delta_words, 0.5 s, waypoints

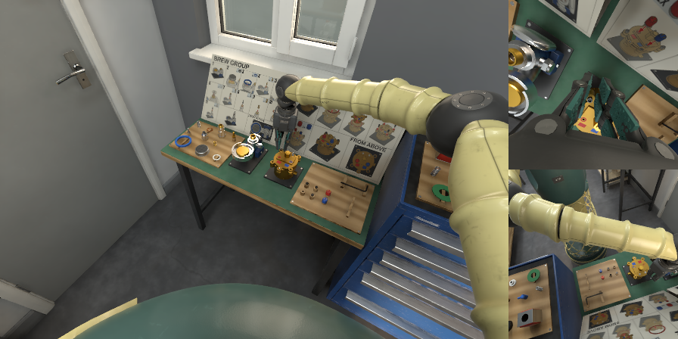R 110 633 715, -1 100 0, 97 1 -24, 16. Camera 1473, 0 74 67, 100 0 0

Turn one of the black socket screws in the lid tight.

R left 19 near 4 ccw 57 close 1
